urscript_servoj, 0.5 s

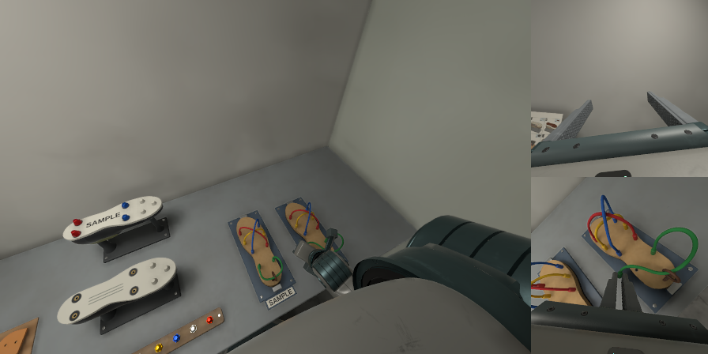R joints -34 12 -7 141 -12 -78 71, 318 -292 872, 51 -18 -84, -75 -58 -33, 10. L joints -28 43 67 144 -107 52 23, 430 512 1355, 99 -9 -7, -7 -96 28, 128. Torso joints 878. Base. Head -27 49. Camera 121 -34 1601, 59 -30 -75, -45 -89 0
servoj([-0.5924, 0.2157, -0.1244, 2.4696, -0.2036, -1.3684, 1.2347]) # right
rq_move(234) # right
servoj([-0.4900, 0.7439, 1.1760, 2.5115, -1.8617, 0.9160, 0.3984]) # left
rq_move(0) # left
set_torso([0.878])
set_base([0.000, 0.000, 0.0000])
set_head([-0.4691, 0.8472])

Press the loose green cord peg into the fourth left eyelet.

servoj([-0.6164, 0.1910, -0.3040, 2.4010, -0.7617, -1.3879, 1.1182]) # right
rq_move(255) # right
servoj([-0.4895, 0.7435, 1.1755, 2.5128, -1.8624, 0.9158, 0.3990]) # left
set_base([0.000, 0.000, -0.0001])
